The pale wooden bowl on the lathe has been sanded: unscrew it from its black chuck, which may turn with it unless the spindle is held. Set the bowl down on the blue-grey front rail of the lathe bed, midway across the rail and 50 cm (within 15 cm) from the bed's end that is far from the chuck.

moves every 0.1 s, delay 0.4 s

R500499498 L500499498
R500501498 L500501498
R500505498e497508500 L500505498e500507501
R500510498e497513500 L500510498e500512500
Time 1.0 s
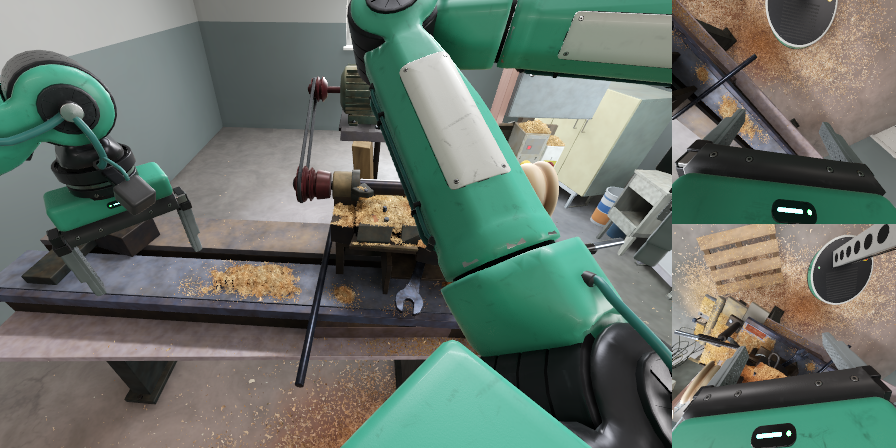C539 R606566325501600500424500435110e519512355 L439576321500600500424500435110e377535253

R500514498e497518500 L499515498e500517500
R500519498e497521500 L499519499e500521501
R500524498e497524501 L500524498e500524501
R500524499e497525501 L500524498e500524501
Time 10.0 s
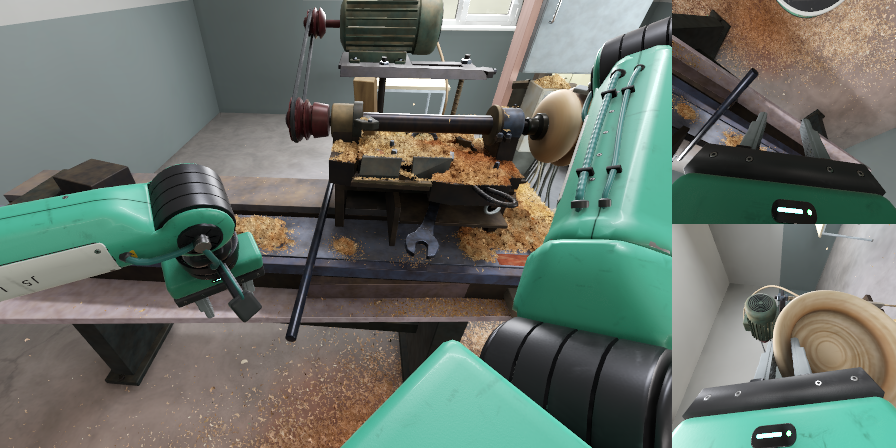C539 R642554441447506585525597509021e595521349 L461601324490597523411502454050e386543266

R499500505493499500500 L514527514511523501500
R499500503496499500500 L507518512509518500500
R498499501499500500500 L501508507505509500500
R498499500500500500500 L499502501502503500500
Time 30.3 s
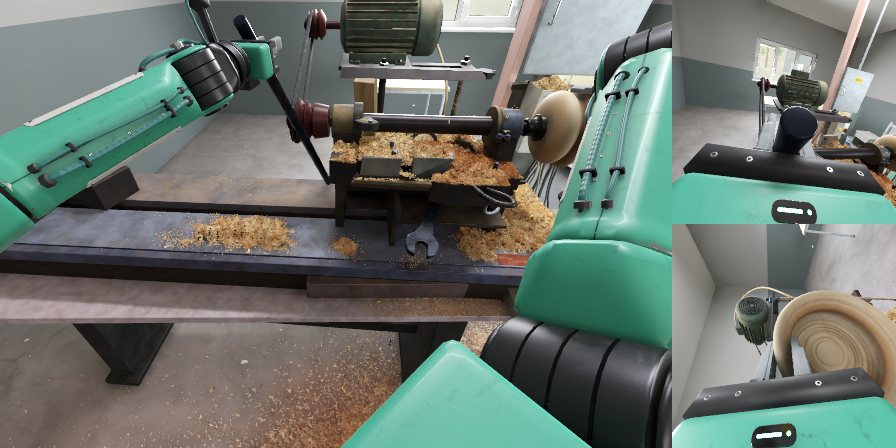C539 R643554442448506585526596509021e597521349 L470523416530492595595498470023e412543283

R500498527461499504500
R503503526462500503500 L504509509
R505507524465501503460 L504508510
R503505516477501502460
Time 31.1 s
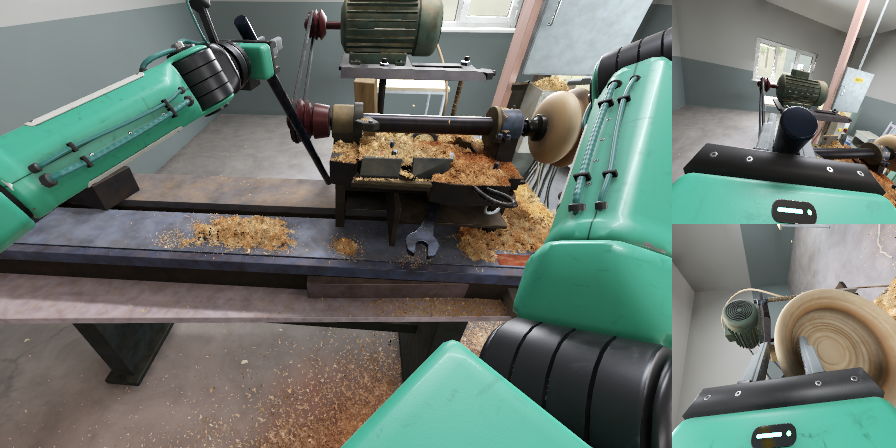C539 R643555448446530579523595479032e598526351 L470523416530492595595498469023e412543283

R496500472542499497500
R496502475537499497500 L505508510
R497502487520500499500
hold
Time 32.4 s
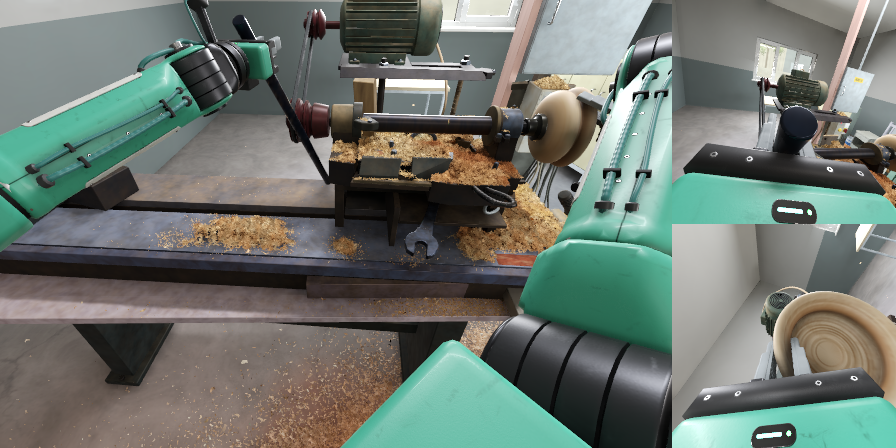C539 R642555436448484584527590535021e601522347 L469523416530492595595498470023e411543282

R502504511485501502460
R501501500501500500460
R499497488519500498476
R497495479532500497500
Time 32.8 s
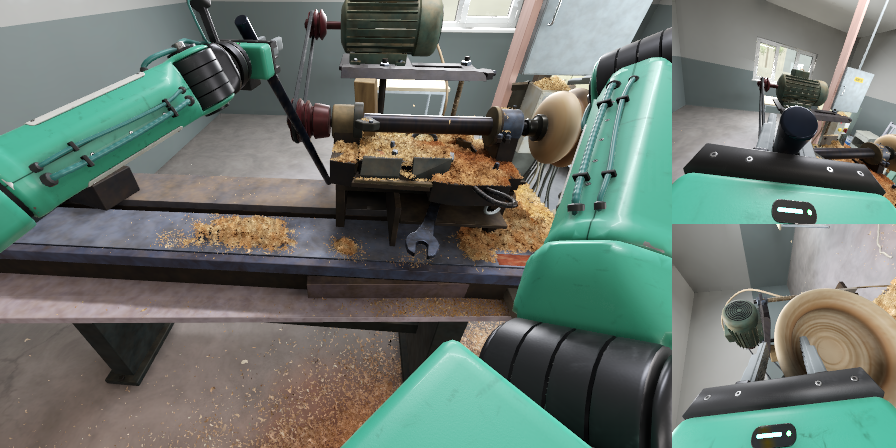C539 R643554448447530579523595479046e597524351 L470523416530492595595498469023e412543283

R496498473540500497500 L504508509
R496501471543499496500
R497502480529500497500
R498501494509500499525 L505508509
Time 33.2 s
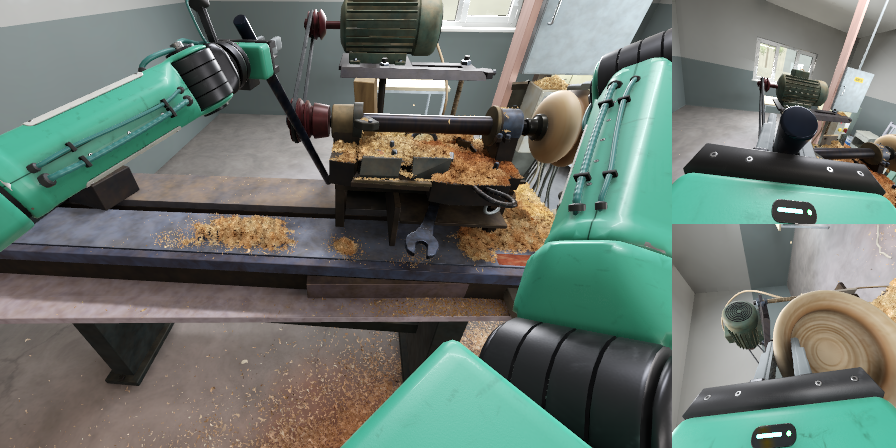C539 R643554445447521582524597491022e597524350 L470523416530492595595498469023e411543282

R498498510486499501500
R501497523466499503500 L504508509
R503500527460500503500
R504505525463501503500 L504508510
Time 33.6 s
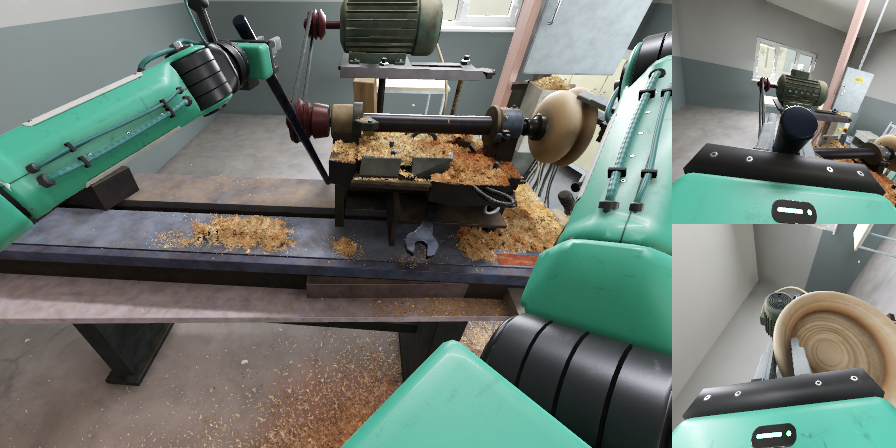C539 R642555436448481583528588538021e601522346 L469523416530492595595498469023e411543282

R504506522468501503460
R503505513482501502460
R502502502498501500465
R498497490516500499500e487487504
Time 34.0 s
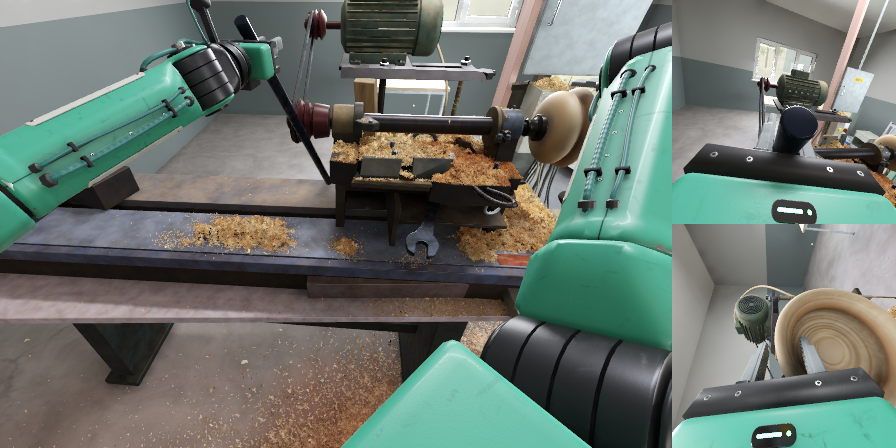C539 R643554445447519582524597494046e598521349 L470523416530492595595498469023e412543283

R497495480530500498500e484482502 L504508509
R496497474538500497500e496486496
R496501471543499496500e510498492
R496502477533499497500e514505493
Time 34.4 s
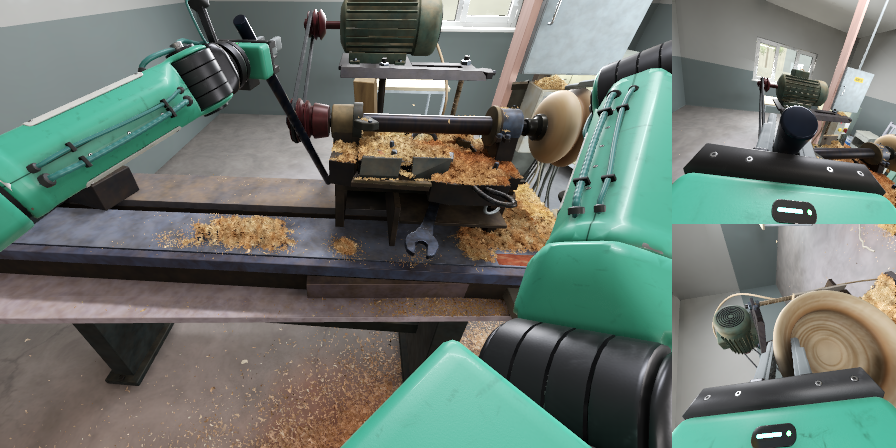C539 R643555448447532578523595477021e599527351 L470523416530492595595498469023e411543282

R498501490514500499525
R498498507490499501500 L504508509
R500497521468499503500
R503500527461500504500
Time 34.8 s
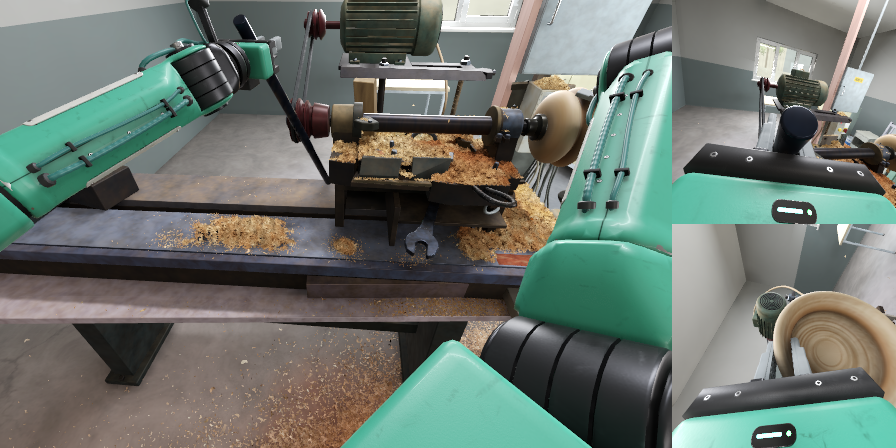C539 R642555437448486584528590533021e597523349 L469523416530492595595498469023e411543283

R504504526463501503500
R505506523467501503460 L504508510
R503505514479501502460
R502503504494501501460
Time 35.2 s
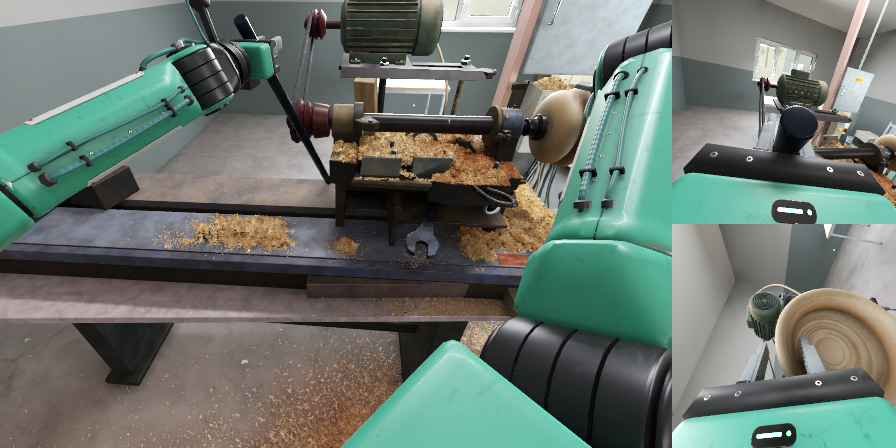C539 R642553442447505584525596510046e596522350 L470523416530492595595498469023e412543283

R499498493513500499477
R497495482528500498500
R496496475537500497500 L504508509
R496500472542499496500
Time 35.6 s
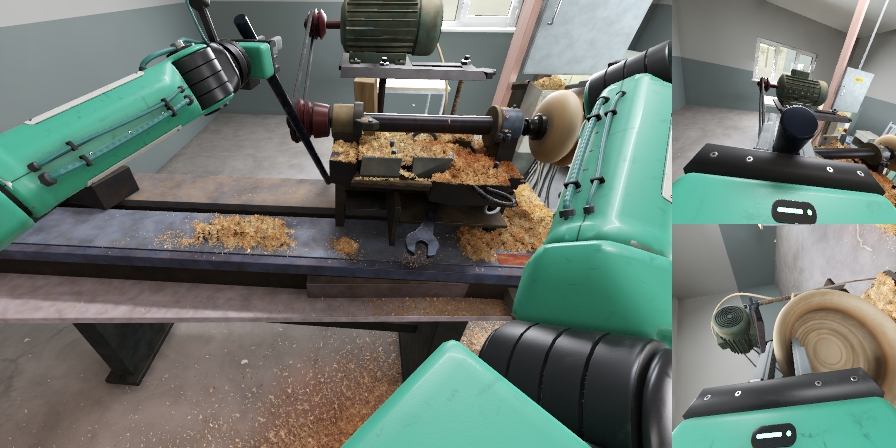C539 R643555449447535577522593472022e598529352 L470523416530492595595498469023e412543283

R496502476535499497500
R498501488517499499500
R498499503495499501525 L504508509
R499497518473499503500
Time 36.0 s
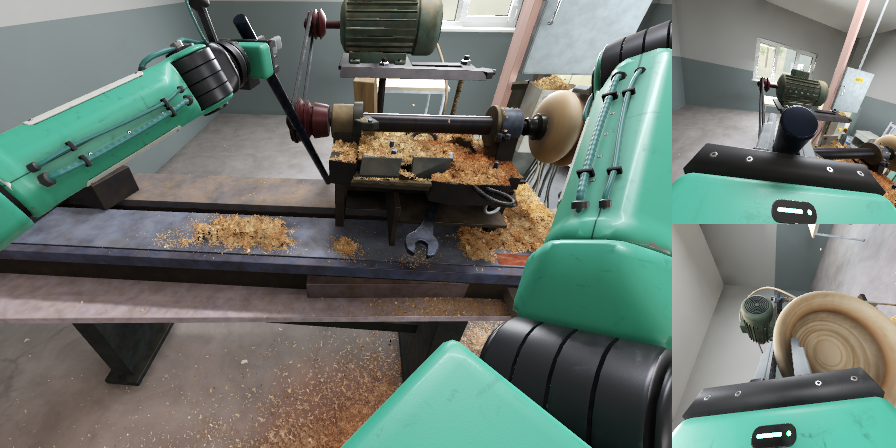C539 R643554441448500585526595516021e596522350 L470523416530492595595498469023e412543283

R501498526462500503500
R504503526462501503500
R505506524465501503460 L504507510
R504506517476500502460
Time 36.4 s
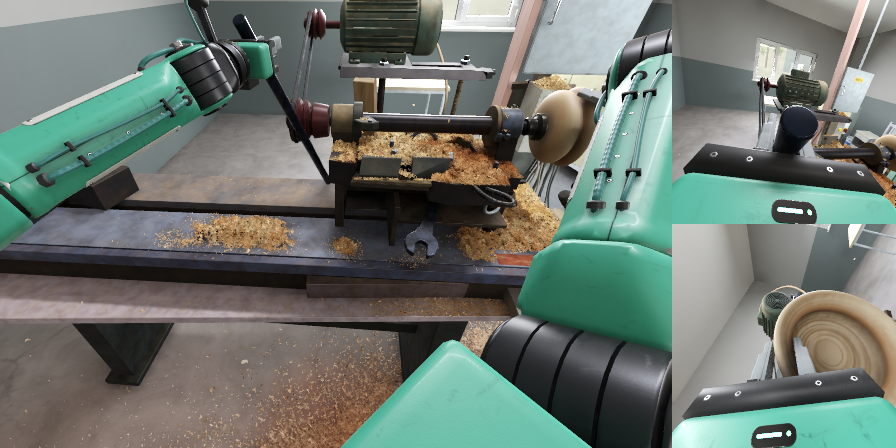C539 R642554438447490584526592528040e599522348 L470523416530492595595498469023e411543282

R502503507491500501461
R500498495509500500500 L504508509
R497495483526500498500
R496495476536500497500e492478495
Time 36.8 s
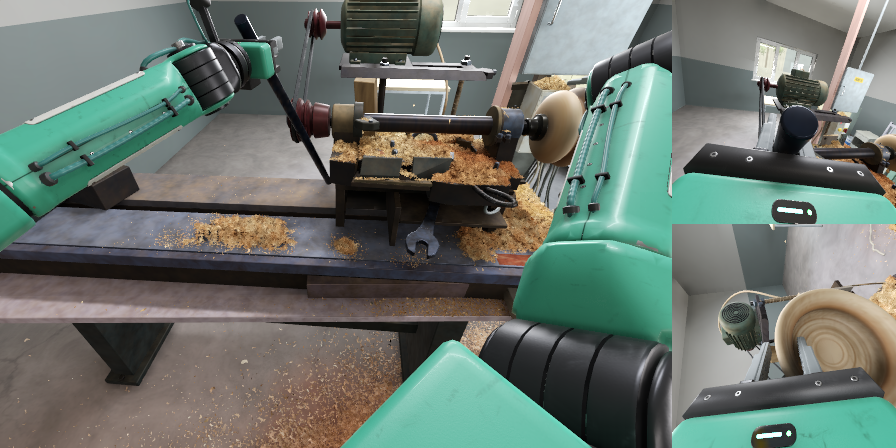C539 R643554448447533578523594476029e597526351 L470523416530492595595498469023e412543283

R496499472541500497500e505492493
R496502474538500497500
R497502486521499499500
R498500496 L504508509
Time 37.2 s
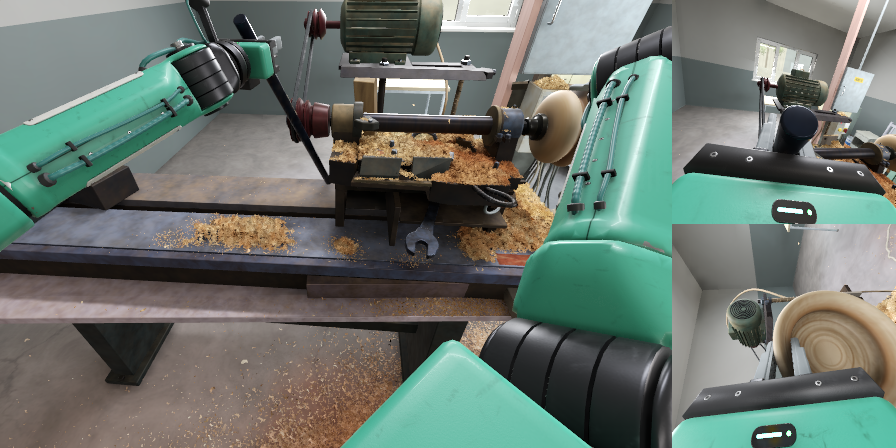C539 R643554444447515584524597498021e597524351 L470523416530492595595498470023e411543282

R498499500500499500500
hold
R498498504495499501525
R499497516477499502500
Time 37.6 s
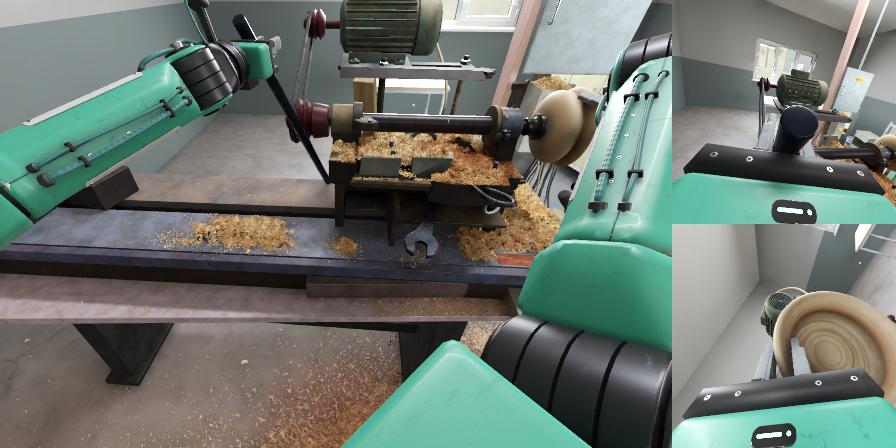C539 R642555436448481583528588538021e600523348 L469523416530492595595498469023e411543282

R500497526462499503500
R502501527461500503500
R505506524465501503500
R504506518473501503460
R502504508487501501460 L504507510
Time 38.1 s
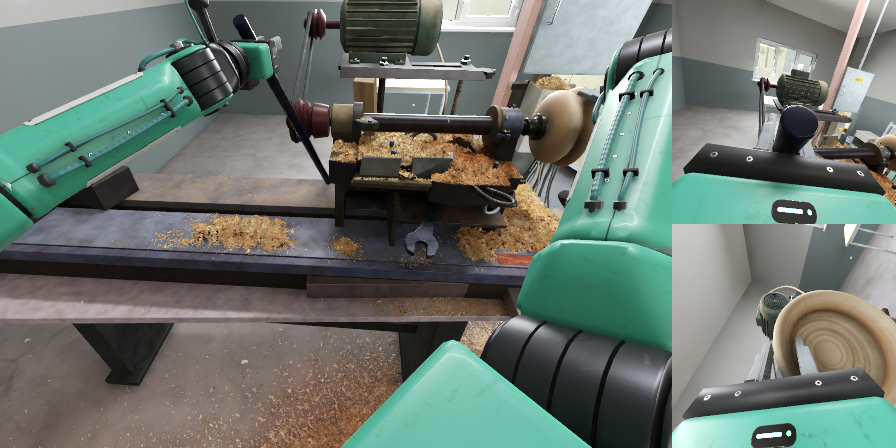C539 R642554439447493585526593524044e597521349 L470523416530492595595498469023e411543283

R501500497505500500466
R498496486523500498500 L504508509
R496495477534500497500
R496499473540499497500
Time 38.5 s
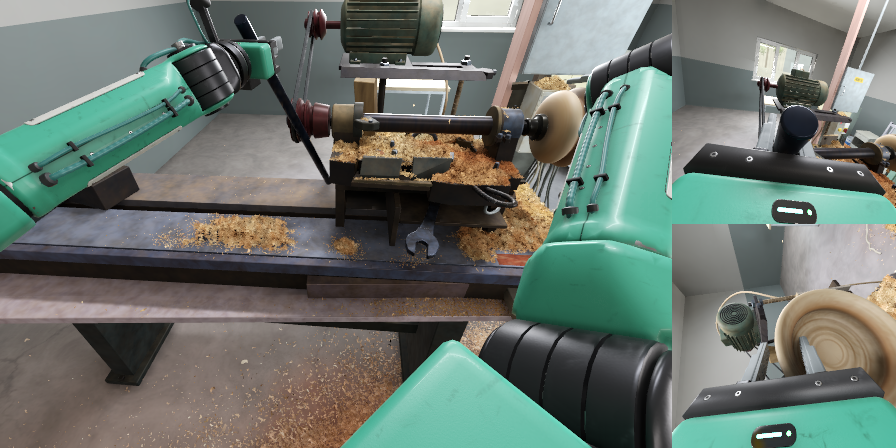C539 R643555449446534577522594474034e598528351 L470523416530492595595498469023e412543283

R496502473541499497500 L504508509
R497502482526500498500
R498500497505499500525
R498497513481499502500
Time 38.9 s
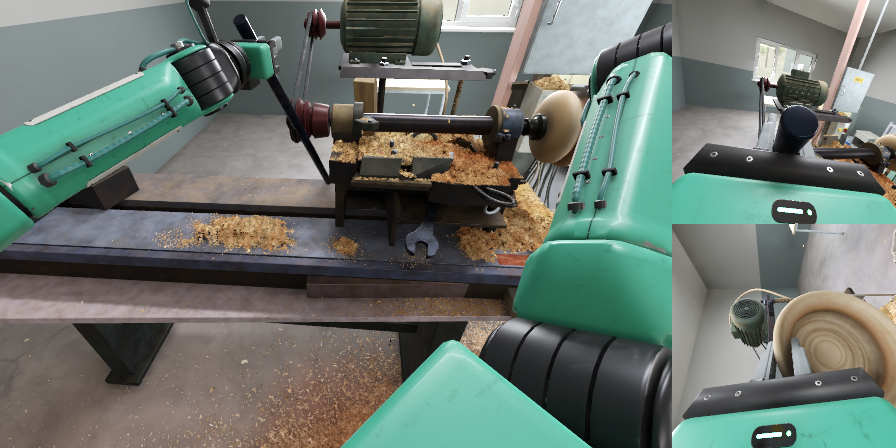C539 R643554443448512584525597501021e596522350 L470523416530492595595498470023e412543282

R500497525463499503500
R502501527461500503500
R505506525464501503500 L504507510
R505506520471501503460
